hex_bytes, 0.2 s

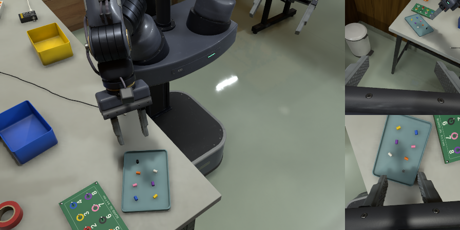R -96 579 459, 13 95 -29, -91 0 -42, 50. L 256 424 699, -47 58 -67, -85 -8 52, 110. Camera 1470, 0 74 67, 100 0 0

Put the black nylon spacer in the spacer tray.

8128037688008008008C6800800800800800800000
